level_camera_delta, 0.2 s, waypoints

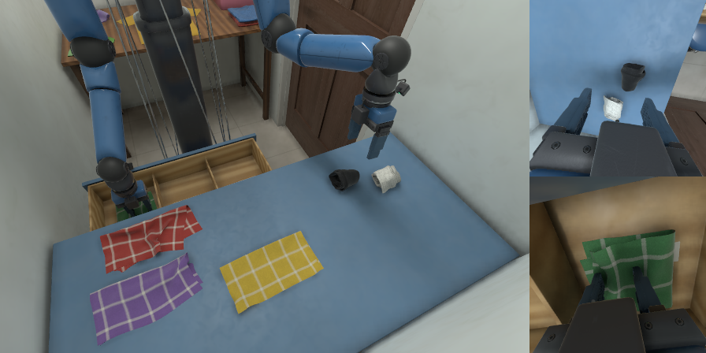R -412 798 457, 0 100 0, -91 0 -41, 46. L 272 487 485, 4 99 -13, -34 14 93, 79. Base. Camera 1444, 2 79 61, 100 -2 0

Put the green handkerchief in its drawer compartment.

R499484499500500500500 L501500500 B500500500
